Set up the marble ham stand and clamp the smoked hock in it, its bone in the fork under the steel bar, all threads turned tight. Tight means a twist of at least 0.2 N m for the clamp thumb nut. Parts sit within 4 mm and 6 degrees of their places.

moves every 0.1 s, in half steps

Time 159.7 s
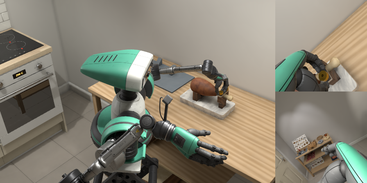C534 R546704460590538522527492404096t515488623i521606624m504606625r487607622l472604602e430736449 L595798668500600500422500438031t515476624i523430625m506431625r490460566l478461560e499771685

hold
hold
hold
hold
Lt500496500i500505500m501504500
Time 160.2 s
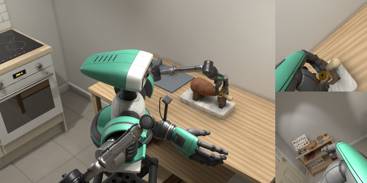C534 R546704461590538522527492404096t515488623i521606624m504606625r487607622l472604602e430736449 L595798668500600500425500434031t515476624i523430625m506431625r490460566l478461560e500772685

L500500500500498500500
Lt500496500i500505500m500504500
Lt500496500i500503500m500504500
L500500500500514502500i500501500
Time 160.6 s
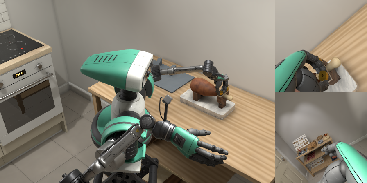C534 R546704461590538522527492404096t515488623i521606624m504606625r487607622l472604602e430736449 L595798668500600500425500434022t515472624i524435626m506435625r490460566l478461560e500772685

L500500500500534502500t501486496i499508497m500506497r500500499l500500499
L498502500500566500500t503472489i498515494m499512494r500500497l501500497e454470525
L498500498500596500500t503469487i498517494m499514494
L500498498500606500500t502472489i498515495m499512495r500500497l501499497e462476517
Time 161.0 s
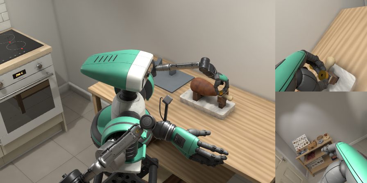C534 R546704461590538522527492404096t515488623i521606624m504606625r487607622l472604602e430736449 L594798668499600500403499475018t516469624i524436625m506436624r490460563l479461557e492766689

L502498500498606500500i498516495m500513495r500500497l501499497
L502498500498604500500t502476490i497515495m500512495
L500500502500604500500t501479492i498513496m500510496r500500497l500500498
L500500502500606500500t501482494i498510497m500509497l500500498
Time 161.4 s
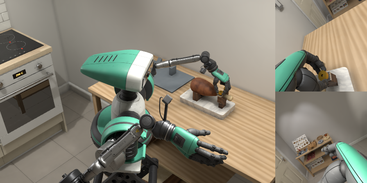C534 R546704461590538522527492404096t515488623i521606624m504606625r487607622l472604602e430736449 L595798668499600500414499551018t516470624i524437625m506436624r490460560l479460554e494766689

L500500500498610500500t501483494m500508497r500499497l500500498
L500502498498612500500t501484495i498509497m500507497l500499498
L500500498500608498500t500487496i499508498m500506498
L500500498502574500500t500494499i500503499m500503499r500501500l500500501
